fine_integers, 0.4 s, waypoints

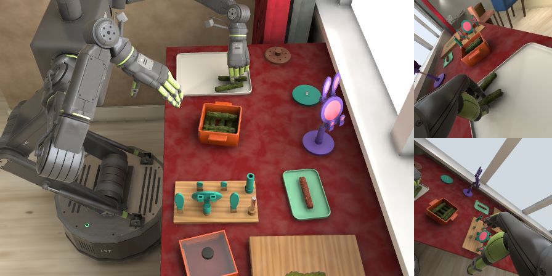R 300 -292 320, -1 0 -100, 100 -7 -1, 96, tips 15 -12 123, 21 106 124, 4 106 125, -13 107 122, -28 104 102. L 506 118 23, 0 0 -100, -2 100 0, 5, tips 15 -33 124, 15 -61 125, 6 -44 68, -9 -40 59, -21 -40 54. Base. Camera 467 -1131 1142, -3 65 -76, 100 4 0
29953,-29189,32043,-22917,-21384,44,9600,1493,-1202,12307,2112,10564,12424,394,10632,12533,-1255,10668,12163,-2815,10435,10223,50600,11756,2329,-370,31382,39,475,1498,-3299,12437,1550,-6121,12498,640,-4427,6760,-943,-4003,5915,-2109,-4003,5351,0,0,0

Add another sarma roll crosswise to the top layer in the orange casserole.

29917,-29139,32069,-22925,-21391,49,9600,1492,-1200,12307,2113,10562,12425,393,10631,12533,-1256,10666,12164,-2816,10434,10224,49750,6610,6769,117,31389,302,0,1522,-3863,12209,1649,-5523,12399,645,-4433,6390,-1011,-4275,5726,-2112,-4089,5211,7,21,-1
